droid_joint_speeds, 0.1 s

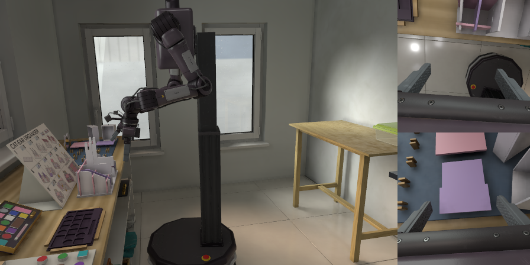R joints -2 21 4 63 -26 -16 12, 516 -366 802, 65 11 -75, 17 -99 -1, 110. L joints -30 -8 43 116 -61 -68 31, 245 370 903, 17 3 -99, 17 -99 0, 110. Torso joints 921. Base. Camera -54 1528 1251, 0 -97 -22, -100 1 -3

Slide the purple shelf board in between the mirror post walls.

[0.00, 0.00, 0.00, 0.00, 0.00, 0.00, 0.00, 0.00, 0.00, 0.00, 0.00, 0.00, 0.00, 0.00, 0.00, 0.00, 0.000, 0.000, 0.000, 0.00]
